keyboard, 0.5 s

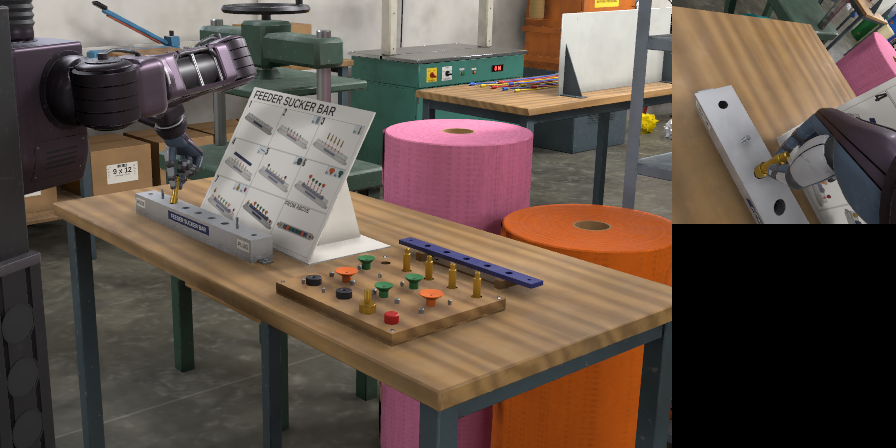R -329 468 1973, -11 98 -19, 48 22 85, 1, tips 13 29 105, 13 50 106, 5 37 56, -9 34 50, -18 34 45. Base. Camera 550, 0 27 96, 100 0 0

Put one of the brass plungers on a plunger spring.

> a5 f9 s8 i9 l5 x1
